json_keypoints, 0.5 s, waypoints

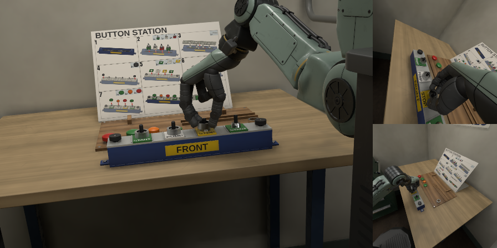R 484 136 72, 0 0 -100, 70 71 1, 23, tips 20 34 149, 31 75 150, 7 76 150, -13 51 68. Base. Camera -371 326 331, 94 -16 -29, -19 -98 -7
{"arm": {"points": [483.5, 135.3, 191.7, 468.9, 120.7, 71.6, 498.9, 151.0, 71.8], "thumb": [20.0, 33.9, 148.6], "index": [31.1, 75.0, 149.9], "middle": [7.4, 76.4, 150.1], "ring": [-13.4, 50.8, 67.9]}, "base": [0.0, 0.0, 0.000]}

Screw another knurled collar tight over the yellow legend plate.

{"arm": {"points": [483.5, 135.4, 190.0, 474.0, 125.9, 69.9, 493.8, 145.9, 70.1], "thumb": [21.1, 48.4, 145.1], "index": [29.9, 67.6, 147.9], "middle": [7.2, 69.0, 147.5], "ring": [-13.3, 50.8, 67.8]}, "base": [-0.1, 0.0, 0.001]}
